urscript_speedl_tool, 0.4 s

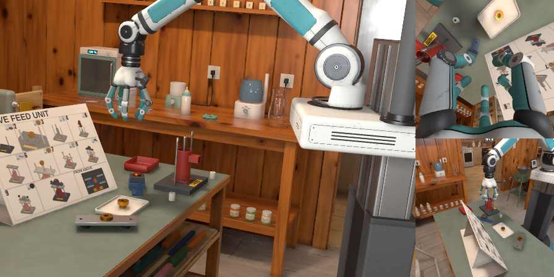R -223 304 1620, 0 100 -1, -94 0 35, 61, tips 0 -42 146, 35 -11 146, 21 30 146, -22 30 146, -36 -11 146. Camera 565, 2 22 98, 100 -8 0

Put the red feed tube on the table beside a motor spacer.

speedl(in_tool([-0.212, -0.099, 0.033, 0.01, 0.01, -0.61]), a=5)
rq_move(155)
set_thumb([0.000, 0.004, 0.002])
set_index([0.006, -0.004, 0.002])
set_middle([0.005, 0.005, 0.002])
set_ring([-0.005, 0.006, 0.002])
set_little([-0.007, -0.001, 0.002])
